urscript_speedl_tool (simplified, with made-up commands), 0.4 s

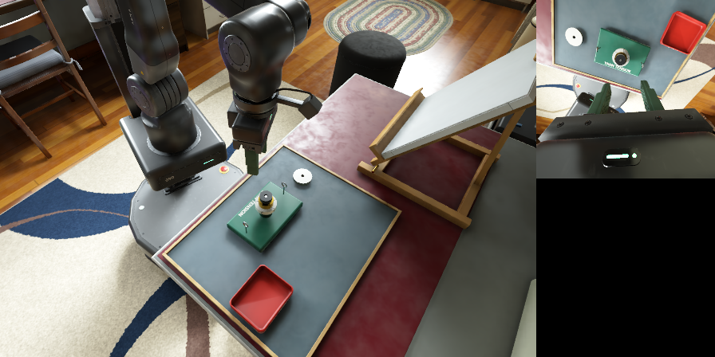R -17 426 382, -1 100 0, -25 0 -97, 48. Camera 670, 1 79 61, 100 -1 0

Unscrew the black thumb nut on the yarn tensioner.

speedl(in_tool([0.008, -0.006, 0.002, 0.00, -0.01, 0.08]), a=5)
rq_move(143)
